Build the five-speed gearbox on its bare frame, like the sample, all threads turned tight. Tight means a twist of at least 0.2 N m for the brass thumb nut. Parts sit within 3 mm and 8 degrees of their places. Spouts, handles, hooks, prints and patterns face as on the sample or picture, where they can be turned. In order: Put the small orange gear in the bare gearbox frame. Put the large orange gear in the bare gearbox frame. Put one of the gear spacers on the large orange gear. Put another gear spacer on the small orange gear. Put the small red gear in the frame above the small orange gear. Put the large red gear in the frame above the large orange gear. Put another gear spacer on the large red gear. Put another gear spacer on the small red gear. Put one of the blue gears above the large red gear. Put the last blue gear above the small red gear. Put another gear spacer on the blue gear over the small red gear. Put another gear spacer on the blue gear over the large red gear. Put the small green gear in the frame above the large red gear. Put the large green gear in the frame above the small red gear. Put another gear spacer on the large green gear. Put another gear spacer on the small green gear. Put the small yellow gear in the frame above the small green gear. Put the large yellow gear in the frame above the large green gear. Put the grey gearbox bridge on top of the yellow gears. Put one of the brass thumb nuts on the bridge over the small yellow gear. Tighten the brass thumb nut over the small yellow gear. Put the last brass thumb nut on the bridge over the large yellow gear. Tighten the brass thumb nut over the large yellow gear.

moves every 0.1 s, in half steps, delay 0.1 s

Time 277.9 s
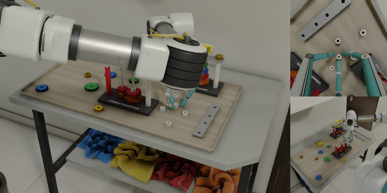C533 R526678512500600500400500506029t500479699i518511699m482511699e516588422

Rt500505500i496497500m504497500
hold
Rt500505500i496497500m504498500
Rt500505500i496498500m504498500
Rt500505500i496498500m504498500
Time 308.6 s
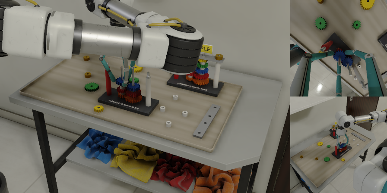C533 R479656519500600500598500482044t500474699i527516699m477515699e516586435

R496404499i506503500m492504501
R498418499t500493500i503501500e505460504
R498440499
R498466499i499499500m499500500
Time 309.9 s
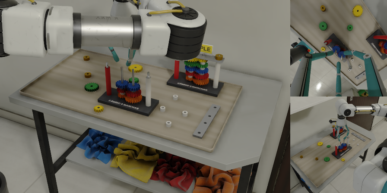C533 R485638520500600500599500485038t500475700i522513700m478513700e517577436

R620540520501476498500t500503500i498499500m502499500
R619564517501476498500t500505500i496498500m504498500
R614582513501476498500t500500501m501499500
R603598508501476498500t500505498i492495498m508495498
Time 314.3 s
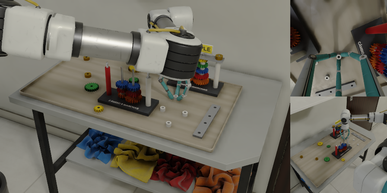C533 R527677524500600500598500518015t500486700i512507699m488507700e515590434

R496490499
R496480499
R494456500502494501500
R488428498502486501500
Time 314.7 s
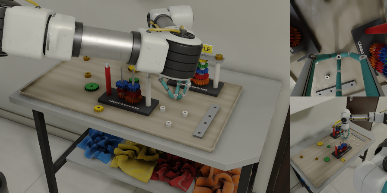C533 R527676524500600500598500518013t500487699i511507699m489507699e515589434

R475402498500474500500
R457386496500466500500e509456492
R440382496500460500500
R426384494500458500500
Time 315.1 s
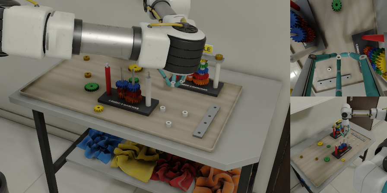C533 R523661524500600500595500532013t500487699i511507699m489507699e516585432

R416388492500456500500
R408394492498456499500
R398404489497456501500
R390414488497456501500
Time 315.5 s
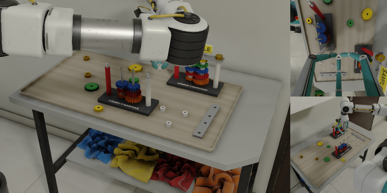C533 R509643523501600501584499555013t500487699i511507699m489507699e517578431

R382432485499456502500
R378456486500458500500e500484519
R386484487500462500500e498494518
R405514489497468501500e499504516
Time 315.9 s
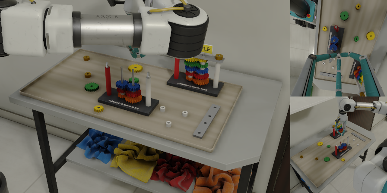C533 R491633521501600501568499573013t500487699i511507699m489507699e517575434

R434530490497474501500
R460534493499482502500
R480526497499488502500
R492518499
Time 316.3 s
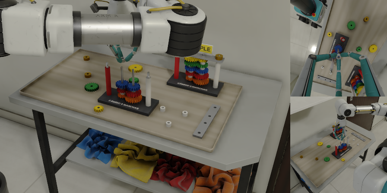C533 R480637519500600500557500582013t500487699i511507699m489507699e517575437

R496510499500498500500
hold
hold
R496498499
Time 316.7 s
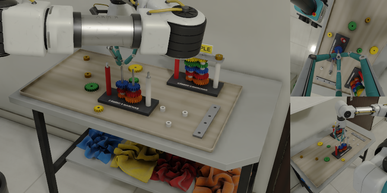C533 R480639519500600500556500583013t500487699i511507699m489507699e517577436

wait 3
R496502499500496500500
R494508498500494500500
R494516498
R496522499
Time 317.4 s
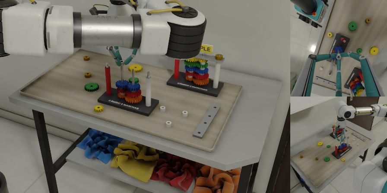C533 R480640519500600500554500584013t500487699i511507699m489507699e517577436

R498534499
R498548499
R496564499t500509497m513491494
R496572499
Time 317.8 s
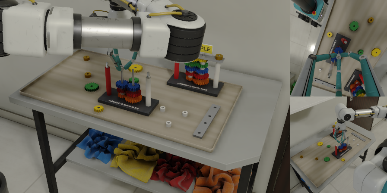C533 R480645519500600500553500585013t500487699i511507699m489507699e517579436

R498562499
R498544499
R498524499
hold
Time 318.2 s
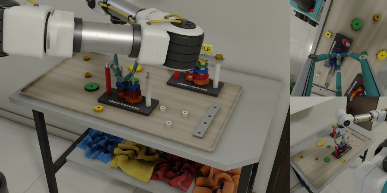C533 R480656519500600500553501585013t500487699i511507699m489507699e516584435

hold
hold
hold
Rt500507497i491495496m510493496
R496494499t500502499i497498499m503498499
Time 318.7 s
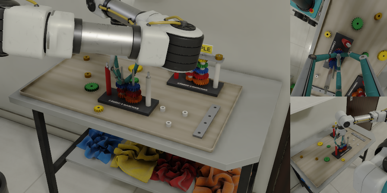C533 R480657519500600500553500585013t500487699i511507699m489507699e516585435

R496484499t500499500i501500500m500501500
R496466499t500499500i501501500m499501500
R498434499t500498500i502501500m499501500
R498404499t500498500i502501500m498501500e506456500
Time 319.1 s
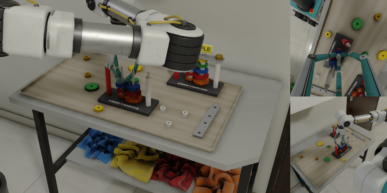C533 R479656519500600500553500585016t500486699i513507699m488508699e516584435

R499388496t500495500i504502500m496502500
R502390488m496502500
R518410466t500496500i503502500m497501500
R539436441
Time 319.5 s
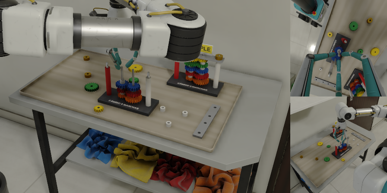C533 R480640519500600500553500585025t500481699i516509699m484510699e517577435

R562472418500500500500m499500500
R579504404
R586536403
R590558408
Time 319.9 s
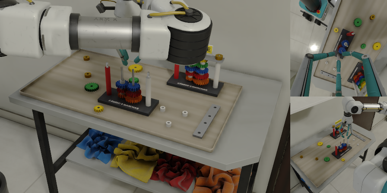C533 R489633508500600501553500585028t500479699i518510699m482510699e518574421

R587576420
R585590430
R579602440
R574608449
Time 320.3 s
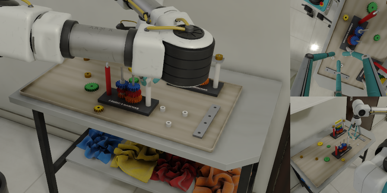C533 R503645494499600500553500585029t500479699i518511699m482510699e516575403

R564606461
R553598469
R536576481
R525554489e498502493
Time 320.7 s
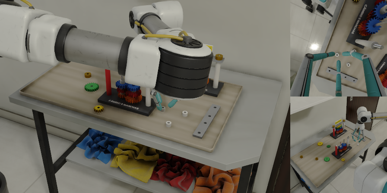C533 R515662487499600500553500585029t500479699i518511699m482510699e514577396

R513532494
R505518498
hold
hold
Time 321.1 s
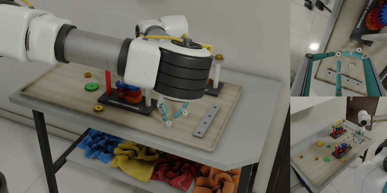C533 R518670485500600500553500585029t500479699i518511699m482510699e513577395

hold
hold
R498504499
R500514500
R500526500
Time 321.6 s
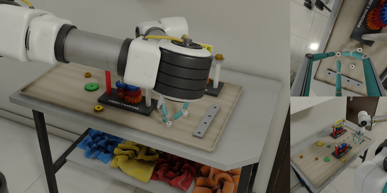C533 R518671485500600500553500585029t500479699i518511699m482510699e513577395

R497534501
R496532501
R498522499
R498512499
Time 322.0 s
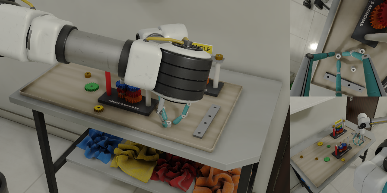C533 R518676485500600500553500585029t500479699i518511699m482510699e514579396

R498504499
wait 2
Rt500501500i499499500m502499500
Rt500504500i497498500m504498500
hold
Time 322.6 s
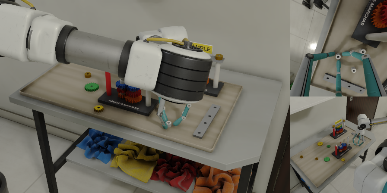C533 R519678485500600500553500585027t500480699i517510699m483510699e514579397

Rt500504500i497498500m504498500
Rt500504500i497498500m504498500
R498496499i497498500m504498500
Rt500504500i497498500m504498500
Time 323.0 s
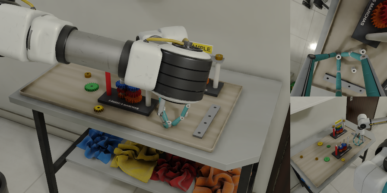C533 R519678485500600500553500585017t500485699i513508699m488507699e514579397

Rt500499500i496498500m500499500
Rt500502499i496498498m505497498
Rt500507498i491495497m510494496
R496496499t500510497i490494496m513494495
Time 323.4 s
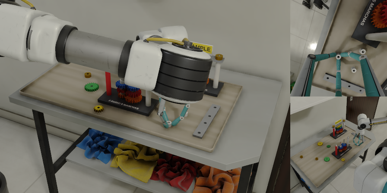C533 R519677485500600500553500585015t500485699i512507699m489506699e514579397

R496486499t500507498i492496497m509495497
R496472499i492495497
R495444502
R492420506i491494497m509494496
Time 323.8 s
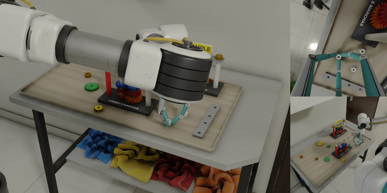C533 R518675485500600500553500585013t500487699i512507699m489507699e514579396

R482396517t500507498m510494496
R470384526i491494496
R460380537
R451382545t500508497i490494496
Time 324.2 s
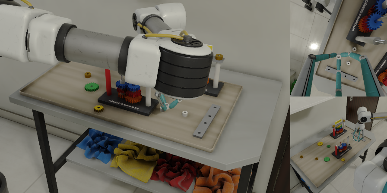C533 R516659488500600501553499585013t500486699i512507699m490506699e514576396

R442388552m511493496e514484551
R438396559
R431406567i490493496
R424420575i489493496
